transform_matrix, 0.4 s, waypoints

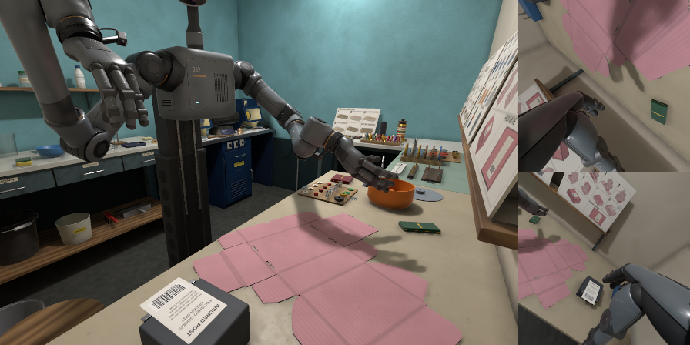R 400 -462 1169, 0 0 -100, 100 0 0, 96, tips 17 -13 122, 29 106 123, 6 107 125, -18 107 121. L 738 62 1002, 79 56 -24, -45 81 39, 96, tips 17 13 122, 29 -106 123, 6 -107 125, -18 -107 121. Base. Camera 877 -663 1204, -59 75 -30, 79 62 -1
right matrix: -0.001 1.000 0.000 0.400 1.000 0.001 0.000 -0.462 0.000 0.000 -1.000 1.169; gripper: 0.096; thumb: 0.017 -0.013 0.122; index: 0.029 0.106 0.123; middle: 0.006 0.107 0.125; ring: -0.018 0.107 0.121
left matrix: -0.409 -0.448 0.795 0.738 0.198 0.807 0.557 0.062 -0.891 0.385 -0.241 1.002; gripper: 0.096; thumb: 0.017 0.013 0.122; index: 0.029 -0.106 0.123; middle: 0.006 -0.107 0.125; ring: -0.018 -0.107 0.121
base: 0.000 0.000 0.000

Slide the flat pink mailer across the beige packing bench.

right matrix: 0.000 1.000 0.000 0.400 1.000 0.000 0.000 -0.462 0.000 0.000 -1.000 1.169
left matrix: -0.683 -0.669 0.294 0.697 -0.373 0.665 0.647 0.138 -0.629 0.332 -0.703 0.919
